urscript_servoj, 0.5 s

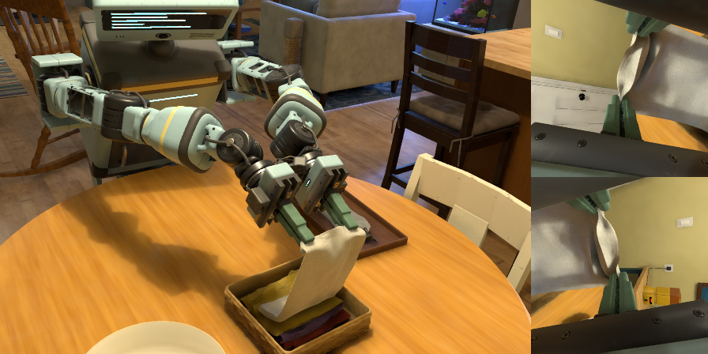R joints 132 -8 -104 23 64 -33 -47, 878 -31 230, 92 10 -38, 37 10 92, 2. L joints 135 1 -110 39 54 -39 -16, 869 69 221, 93 -1 -38, -38 -11 -92, 3. Torso joints 293. Base. Camera 1450 -469 717, -75 47 -47, 51 86 5
servoj([2.3030, -0.1325, -1.8108, 0.3981, 1.1225, -0.5779, -0.8142]) # right
rq_move(249) # right
servoj([2.3579, 0.0141, -1.9275, 0.6883, 0.9405, -0.6759, -0.2817]) # left
rq_move(249) # left
set_torso([0.293])
set_base([0.000, 0.000, 0.0000])

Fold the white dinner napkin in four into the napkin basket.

servoj([2.3238, -0.1265, -1.7840, 0.4092, 1.1583, -0.6215, -0.8610]) # right
rq_move(248) # right
servoj([2.3772, 0.0192, -1.9053, 0.6974, 0.9939, -0.7078, -0.3366]) # left
rq_move(247) # left
set_base([0.000, 0.000, -0.0001])
